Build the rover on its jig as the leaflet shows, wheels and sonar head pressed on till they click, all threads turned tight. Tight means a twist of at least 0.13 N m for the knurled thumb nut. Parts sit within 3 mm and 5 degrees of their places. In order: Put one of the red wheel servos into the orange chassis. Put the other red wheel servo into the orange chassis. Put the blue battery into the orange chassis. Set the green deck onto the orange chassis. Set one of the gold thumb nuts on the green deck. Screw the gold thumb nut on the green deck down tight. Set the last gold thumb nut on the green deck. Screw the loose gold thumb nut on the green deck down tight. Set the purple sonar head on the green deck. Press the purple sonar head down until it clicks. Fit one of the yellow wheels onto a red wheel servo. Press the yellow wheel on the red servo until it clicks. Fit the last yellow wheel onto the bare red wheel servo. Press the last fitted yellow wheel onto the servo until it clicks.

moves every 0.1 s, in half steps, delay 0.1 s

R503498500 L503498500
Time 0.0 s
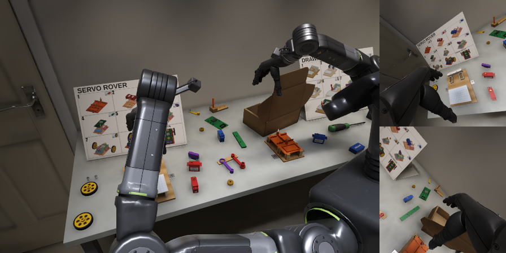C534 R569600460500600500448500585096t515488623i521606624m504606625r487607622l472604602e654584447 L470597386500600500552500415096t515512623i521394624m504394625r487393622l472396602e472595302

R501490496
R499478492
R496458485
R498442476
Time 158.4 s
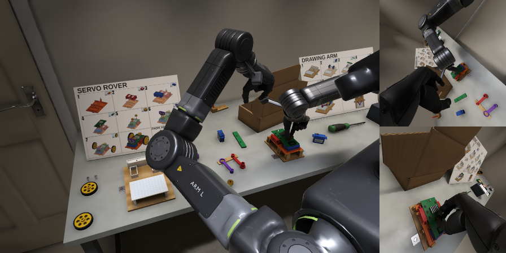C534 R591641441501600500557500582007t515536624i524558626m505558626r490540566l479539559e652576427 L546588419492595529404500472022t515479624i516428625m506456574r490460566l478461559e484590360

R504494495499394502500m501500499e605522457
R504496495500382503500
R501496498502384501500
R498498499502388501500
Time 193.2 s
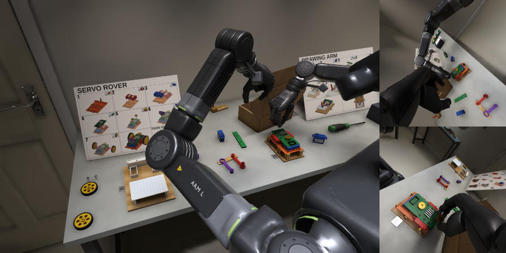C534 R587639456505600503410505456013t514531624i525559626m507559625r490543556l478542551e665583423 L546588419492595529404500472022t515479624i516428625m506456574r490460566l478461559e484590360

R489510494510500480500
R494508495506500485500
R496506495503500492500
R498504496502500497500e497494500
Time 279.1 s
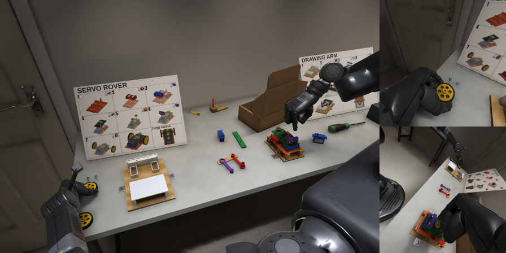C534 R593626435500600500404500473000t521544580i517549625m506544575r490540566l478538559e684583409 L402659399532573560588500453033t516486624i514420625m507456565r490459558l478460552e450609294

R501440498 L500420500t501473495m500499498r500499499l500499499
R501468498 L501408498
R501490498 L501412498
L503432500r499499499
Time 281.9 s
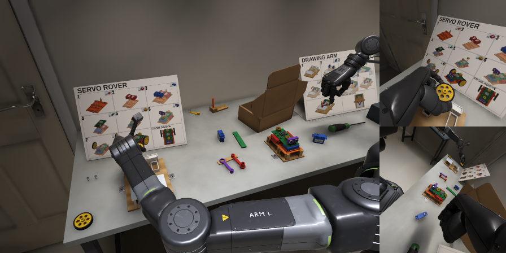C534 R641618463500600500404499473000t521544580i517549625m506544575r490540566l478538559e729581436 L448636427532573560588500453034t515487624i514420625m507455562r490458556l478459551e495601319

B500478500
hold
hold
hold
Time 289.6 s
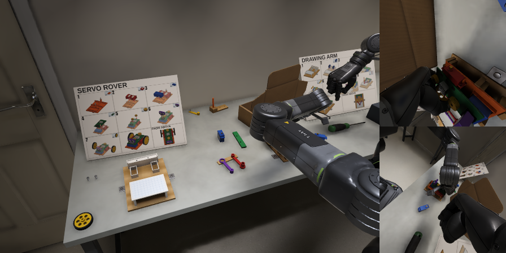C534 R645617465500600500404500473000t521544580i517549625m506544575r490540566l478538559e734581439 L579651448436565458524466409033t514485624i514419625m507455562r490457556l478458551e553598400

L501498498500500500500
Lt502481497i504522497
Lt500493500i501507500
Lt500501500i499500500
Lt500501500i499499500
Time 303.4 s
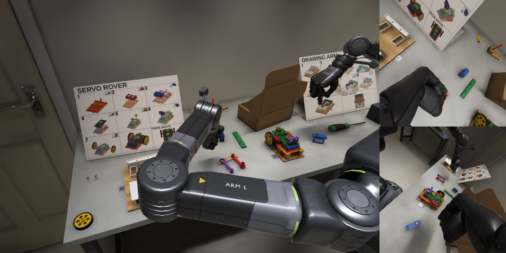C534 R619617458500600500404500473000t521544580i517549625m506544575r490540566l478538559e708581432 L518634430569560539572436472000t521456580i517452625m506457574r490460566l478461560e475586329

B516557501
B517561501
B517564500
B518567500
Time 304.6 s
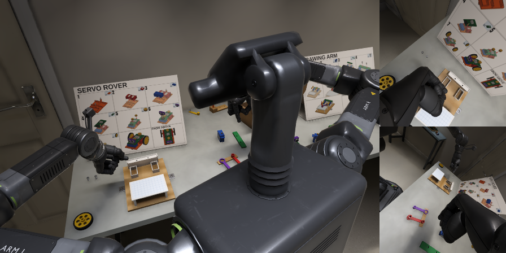C534 R533617433500600500404500472000t521544580i517549625m506544575r490540566l478538559e622581407 L431634405569560539572436472000t521456580i517452625m506457574r490460566l478461560e390586304

B517562500
B516558500
B514554500
B513549500
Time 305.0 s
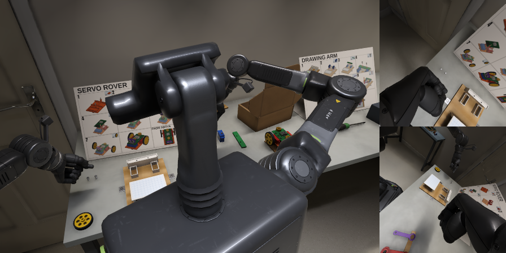C534 R507617425500600500404500472000t521544580i517549625m506544575r490540566l478538559e597581399 L405634397569560539571436472000t521456580i517452625m506457574r490460566l478461560e364586296

B512545500
B511539500
B509534500
B508528500
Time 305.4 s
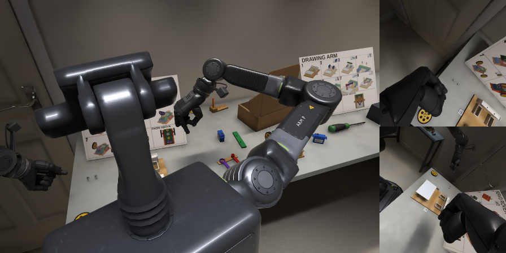C534 R489617420500600500404500472000t521544580i517549625m506544575r490540566l478538559e579581394 L388634392569560540572436472000t521456580i517452625m506457574r490460566l478461560e347586291

B506521500
B504514500
B502508500
hold
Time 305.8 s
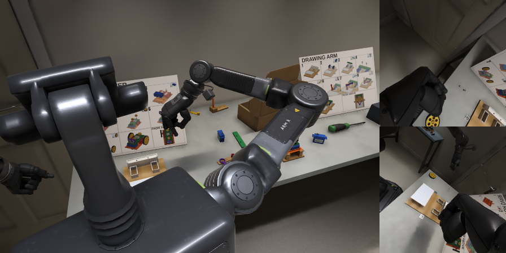C534 R483617418500600500404500472000t521544580i517549625m506544575r490540566l478538559e572581392 L381634390569560540571436472000t521456580i517452625m506457574r490460566l478461560e340586289

hold
hold
hold
hold
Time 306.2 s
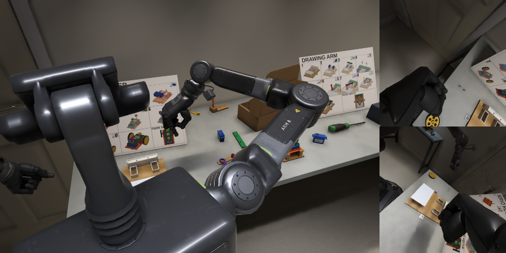C534 R483617418500600500404500472000t521544580i517549625m506544575r490540566l478538559e572581392 L382634390569560539572436472000t521456580i517452625m506457574r490460566l478461560e340586289

hold
hold
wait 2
Rt500500507i499507502
Rt499493527i498525504
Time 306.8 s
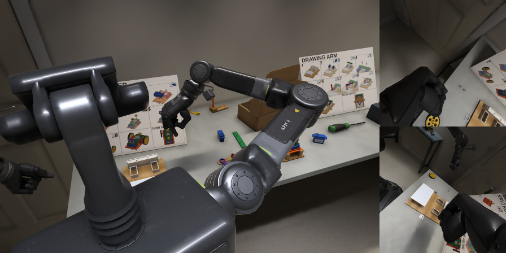C534 R483617418500600500404500472000t521544582i517550625m506544575r490540566l478538559e572581392 L382634390569560539572436472000t521456580i517452625m506457574r490460566l478461560e340586289

Rt496470542i498543502
Rt495452535i499546498l500501500
Rt496452515i500533495l501501500
Rt498472501
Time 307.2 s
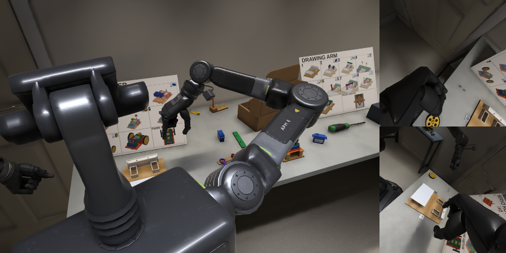C534 R483617418500600500404500472057t516501626i515600625m506544575r490540566l478539559e572581392 L382634390569560539572436472000t521456580i517452625m506457574r490460566l478461560e340586289

Rt499487497
Rt500495499
R500498497t500505501i500498501
R489500492497502500500t500509501i500493501
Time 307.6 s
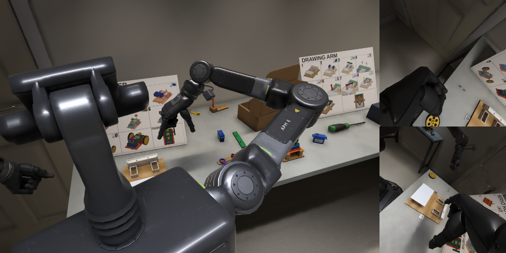C534 R483617418500600500404500472070t515489623i515605624m506544575r490540566l479539559e572581392 L382634390569560539572436472000t521456580i517452625m506457574r490460566l478461560e340586289

R475504484494504498500i500489502
R451512468485508496500t500505500
R430518457481512496500t500505500i500494500
R413522446474514495500t500510501i500491501m500500499r500500499e443472539
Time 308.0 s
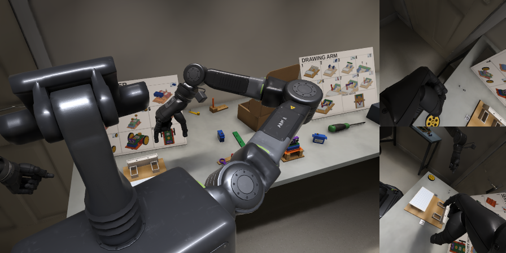C534 R474620413502600491403500478055t515499624i515594626m506544575r490540566l479539559e567578396 L382634390569560539572436472000t521456580i517452625m506457574r490460566l478461560e340586289

R402524441471516495500t500502500i500500499r500501500e433470542
R399526438470516497500i500501500r500500501e423470542
R397528437471516498500r500500501
R397528437471518498500m500500501
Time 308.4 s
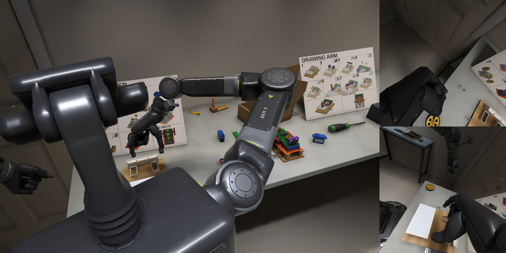C534 R454625400503595470401500488052t515502624i515592626m506544574r490540567l479539559e552572405 L382634390569560539572436472000t521456580i517452625m506457574r490460566l478461560e340586289

R398528436470518500500
R400528437470518500500r500500499e413500532
R399528438469518501500e408506528
R400528440469518501500e406510524
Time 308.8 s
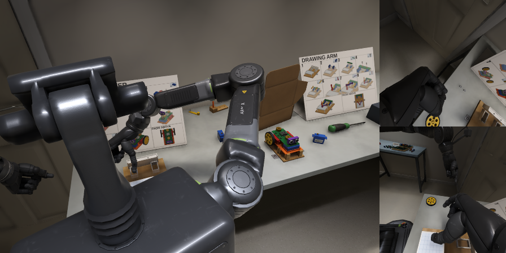C534 R433631386500587450400500500052t515501624i515592626m506544575r490540566l479539559e533572412 L382634390569560540572436472000t521456580i517452625m506457574r490460566l478461560e340586289

R403528439470518503500e412530521
R414526448475516504500e422542516
R429528454478512503500
R453524469486510502500
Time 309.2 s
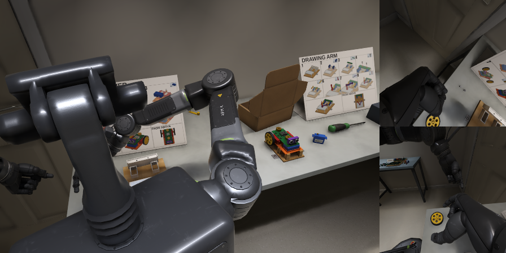C534 R415637375493576435401500511052t515501624i515592626m506544575r490540566l479539559e516579415 L381634390569560540572436472000t521456580i517452625m506457574r490460566l478461560e340585289

R473522482492506501500
R490514493
R498510499
hold
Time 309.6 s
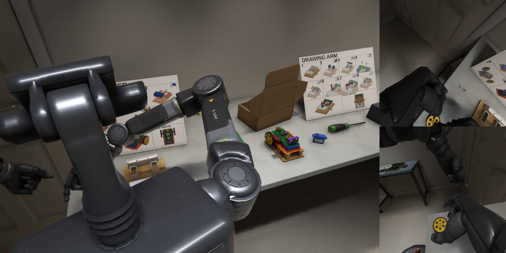C534 R411641372491573433401500513052t515501624i515592626m506544575r490540566l479539559e512582416 L381634390569560539572436472000t521456580i517452625m506457574r490460566l478461560e340585289

hold
hold
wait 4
R498510499
R496526499
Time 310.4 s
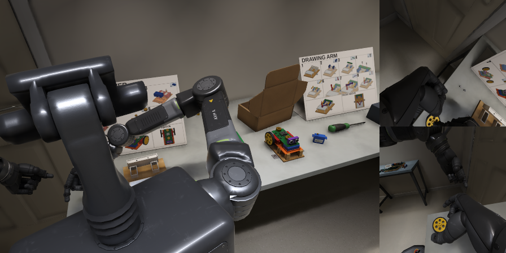C534 R411641373491573433401500513052t515501624i515592626m506544575r490540566l479539559e512583416 L381634390569560540572436472000t521456580i517452625m506457574r490460566l478461560e340585289

R491546498499500502500
R490556497
R492560491
R495554486
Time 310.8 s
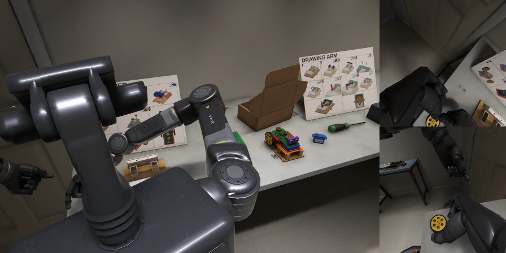C534 R408652372491573432401500513052t515501624i515592626m506544575r490540566l479539559e509591416 L381634390569560539572436472000t521456580i517452625m506457574r490460566l478461560e340585289

R498542483e481518498
R499530484e481508498
R500516487e488504499
R500508490e493504500
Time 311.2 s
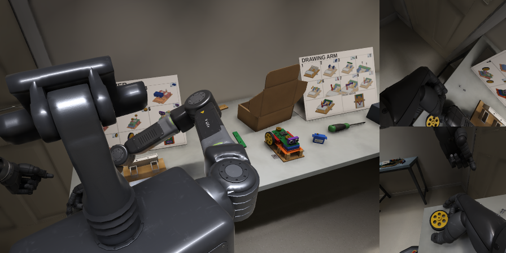C534 R408659369491573432401500513052t515501624i515592626m506544575r490540566l479539559e506594416 L381634390569560539572436472000t521456580i517452625m506457574r490460566l478461560e340586289

Re497502500
hold
R503500500
Rt499503500i500499500
Rt499506500i500497500
hold
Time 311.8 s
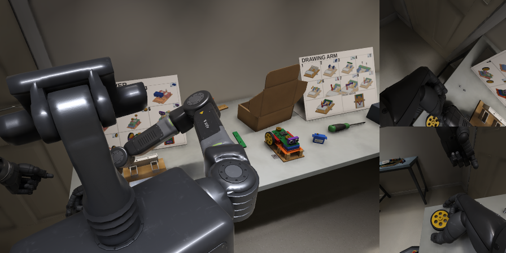C534 R408660368491573432401500513050t516503624i515592626m506544575r490540566l479539559e506594416 L381634390569560540572436472000t521456580i517452625m506457574r490460566l478461560e340586289

Rt499506500i500496500
Rt499505500i500496500
Rt499505500
Rt499505500i500496500
Ri499496500
Rt498504500i499496500
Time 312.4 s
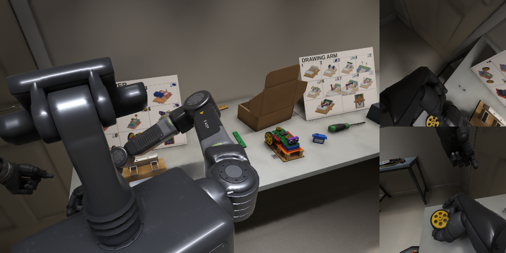C534 R408660368491573432401500513040t516510624i516587626m506544575r490540566l479539559e506594416 L381634390569560540572436472000t521456580i517452625m506457574r490460566l478461560e340586289

Rt498504500i499496500
Ri500496500
Rt499503500i500496500
Rt499503500i500496500
Rt499504500i500495500
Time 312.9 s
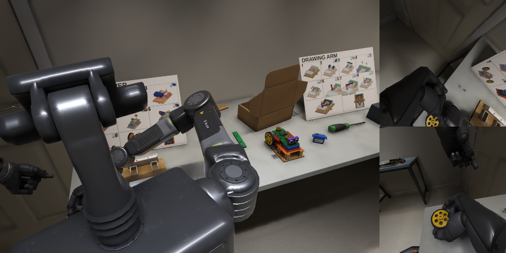C534 R408660368491573432401500513036t516512625i516583626m506544575r490540566l479539559e506594416 L381634390569560540572436472000t521456580i517452625m506457574r490460566l478461560e340586289

Rt499503500i500496500m500500499
Rt500513499i501487499m500500497r500500498l500500499
Rt500523496i501478496r500500497l500500497
Rt501526495i502475495m500500497r500500497
Rt500527494i502473495m500500497r500500497l501501497
Rm500500497r500500497
Rt500527494m500500497r500500497l501501498
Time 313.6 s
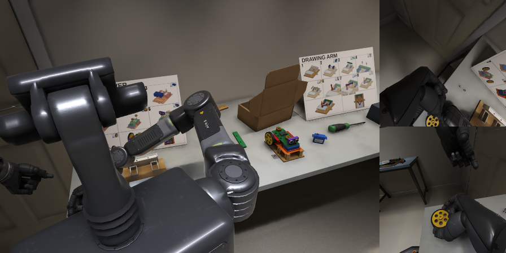C534 R408660368491573432401500513033t516515624i515581625m506544570r490540562l479540556e506594416 L381634390569560540572436472000t521456580i517452625m506457574r490460566l478461560e340586289

Rm500500497r500500497l500500498
hold
Rm501500497r500501497l500500498
R501496498
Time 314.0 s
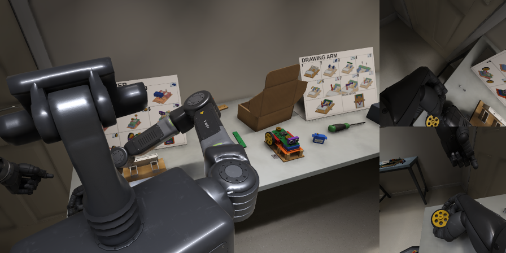C534 R408660368491573432401500513033t516515624i515581625m506544566r490540558l479540553e506594416 L381634390569560540572436472000t521456580i517452625m506457574r490460566l478461560e340586289

R501490498m500500497l500501498
R506474499
R513454502t502526494m500501498r499501499l500501499
R526434509
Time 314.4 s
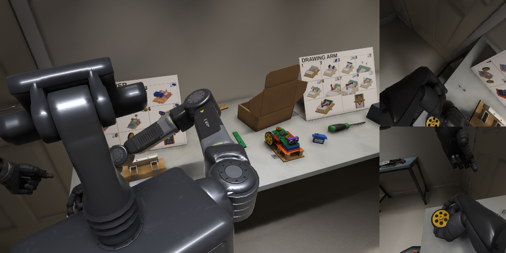C534 R409655369491573432401500513033t515515624i515581625m506544563r490541557l478541551e507591416 L381634390569560539572436472000t521456580i517452625m506457574r490460566l478461560e340586289

R542420517
R558412526r500502499
R571408531e592454492
R579406535e599458485
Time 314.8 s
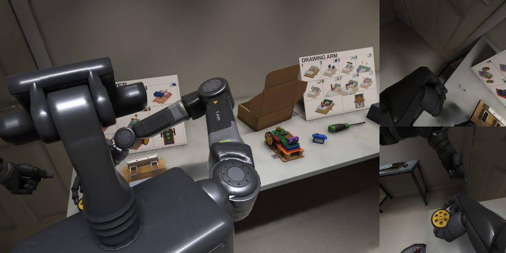C534 R419638374490573433401500514033t515515624i515581625m507545563r490543556l478542551e522582415 L381634390569560540572436472000t521456580i517452625m506457574r490460566l478461560e340586289

R582408534e598468479
R582410534e596478475
R582410534e589480469
R581408536e585486467
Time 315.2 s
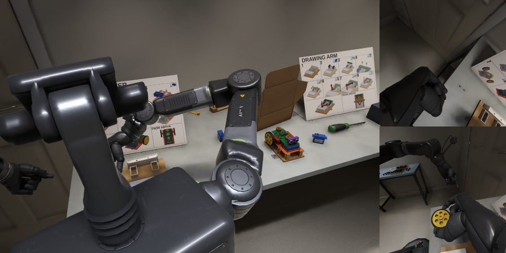C534 R435620381490573433401499514033t515515624i515581625m507545563r490543556l478542551e542576410 L381634390569560539572436472000t521456580i517452625m506457574r490460566l478461560e340586289

R580408533e575494467
R582412534501500498500e569496465
R585418537e566496462
R590434540505502496500
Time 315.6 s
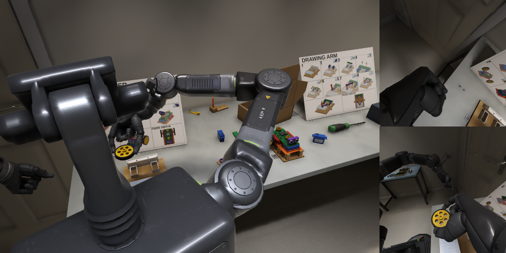C534 R452603388490574433401500514033t515515624i515581625m507545563r490543556l478542551e557575403 L382634390569560539572436472000t521456580i517452625m506457574r490460566l478461560e340586289

R597450544509506494500
R606470545513508492500
R612486547516510489500
R614494548518510489500
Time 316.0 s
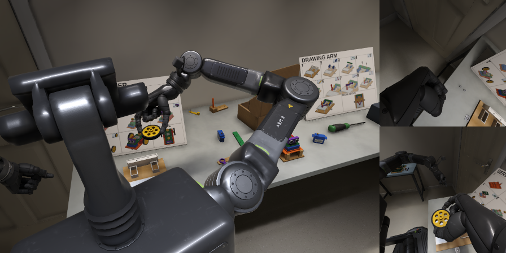C534 R473596398490580440402502520033t515515624i515581625m507545563r490543556l478542551e570579394 L382634390569560539572436472000t521456580i517452625m506457574r490460566l478461560e340586289

R613498550518510489500
R613498550518510489500
R614498548518510489500
R614496548520510487500
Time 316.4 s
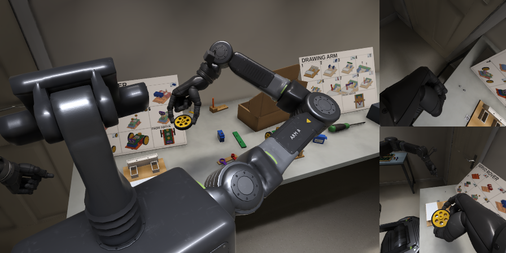C534 R496596409491587452404506528033t515515624i515581625m507545563r490543556l478542551e580587385 L382634390569560539572436472000t521456580i517452625m506457574r490460566l478461560e340586289

R614496548520512487500t503526495
R615498550518512486500
R614498551516510485500
R613498550518510483500
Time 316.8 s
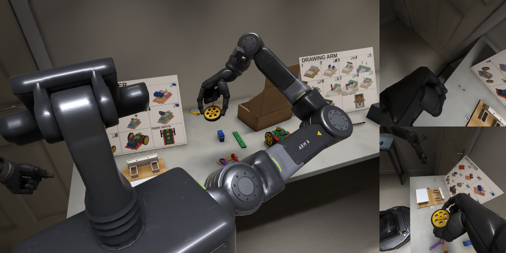C534 R520596419495593464408510537033t516515624i515581625m507545563r490543556l478542551e584592379 L382634390569560539572436472000t521456580i517452625m506457574r490460566l478461560e340586289

R611498549518512483500
R613498550518512483500
R611500549518512483500
R608512546520512480500
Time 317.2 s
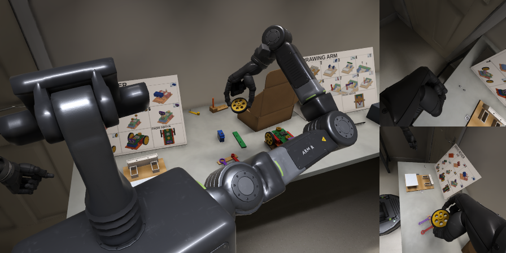C534 R543597430502597475412514546033t516515624i515581625m507545563r490543556l478542551e586593377 L382634390569560539572436472000t521456580i517452625m506457574r490460566l478461560e340586289

R600528543522516474500e506520489 Le501500498
R594544541524520468500e506532482
R587560541528524463500e513536472
R584572538529524459500e516538462
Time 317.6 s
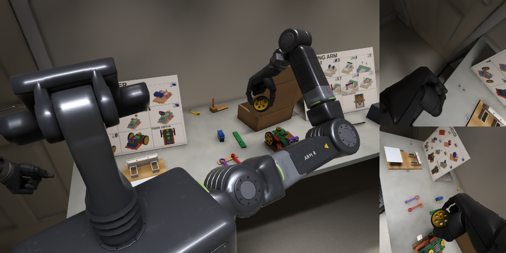C534 R563605439518598490423521560033t516515624i515581625m507545563r490543556l478542551e588599373 L382633390569560540572436472000t521456580i517452625m506457574r490460566l478461560e340586289

R585580537528526456500e516538459
R582580537527526455500e513538460
R581582539523526452500
R580582540521524453500
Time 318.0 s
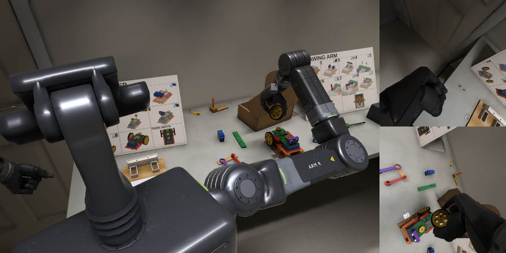C534 R581622447546589500444529577033t516515624i515581625m507545563r490543556l478542551e591606365 L382634390569560540572436472000t521456580i517452625m506457574r490460566l478461560e340586289

R581582542517524450500
R577578538515524454500
R563570533513520460500e501496498
R546556525511514468500e499502502
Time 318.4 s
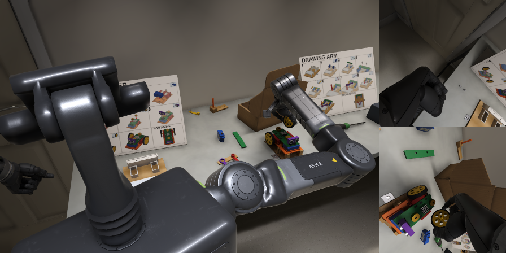C534 R597637455570571498467535588033t516515624i515581625m507545563r490543556l478542551e592606362 L382634390569560540572436472000t521456580i517452625m506457574r490460566l478461560e340586289

R528542516507508480500e498500506
R514526508506504489500
R506514502
R501506498
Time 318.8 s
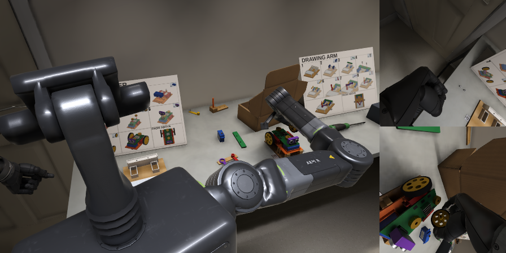C534 R601644457577564498474534590033t516515624i515581625m507545563r490543556l478542551e591606363 L382634390569560539572436472000t521456580i517452625m506457574r490460566l478461560e340586289

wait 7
Rt501527494
hold
R496496499
hold
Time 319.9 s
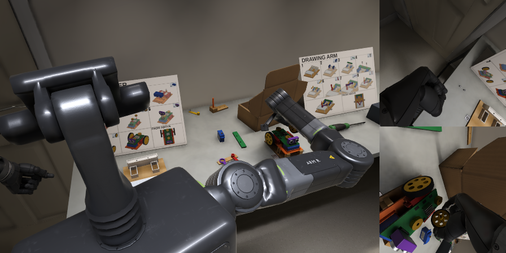C534 R601644457577564498474534590033t516515624i515581625m507545563r490543556l478542551e591606363 L382634390569560539572436472000t521456580i517452625m506457574r490460566l478461560e340586289

hold
hold
R498502496499496502500
R499510494498490503500
R500520490498484506500
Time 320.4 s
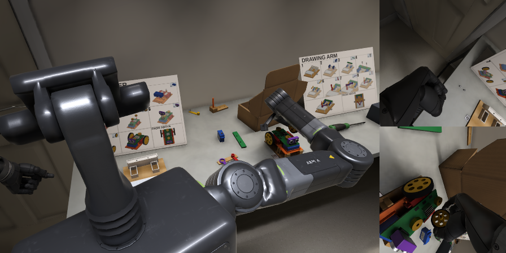C534 R601645457576565499472534590033t516515624i515581625m507545563r490543556l478542551e592606362 L382634390569560539572436472000t521456580i517452625m506457574r490460566l478461560e340586289

R500526487498480506500
R501524488498482506500
R499518492499486504500
R496508495
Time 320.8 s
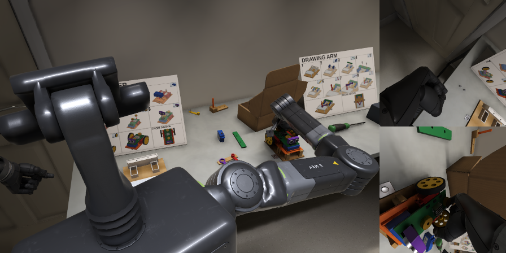C534 R601650456573568507460534585033t516515624i515581625m507545563r490543556l478542551e593609357 L382634390569560539572436472000t521456580i517452625m506457574r490460566l478461560e340586289

R492502497
R492498497
R491498496
R492496497
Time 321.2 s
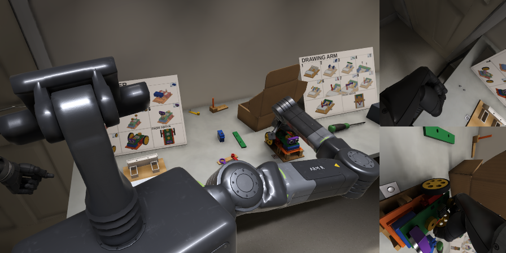C534 R600651455573568509458534584033t516515624i515581625m507545563r490543556l478542551e593609357 L382634390569560539572436472000t521456580i517452625m506457574r490460566l478461560e340586289

R492496497
R494496495
R495496494
R496494492
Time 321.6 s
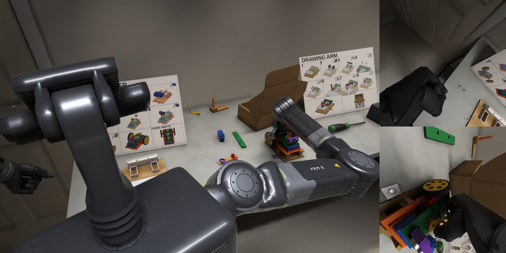C534 R600651455573568508458534584033t515515624i515581625m507545563r490543556l478542551e593609356 L382634390569560539572436472000t521456580i517452625m506457574r490460566l478461560e340586289

hold
R495494494500510497500
R494494495502520494500e495500516
R494496498504526491500
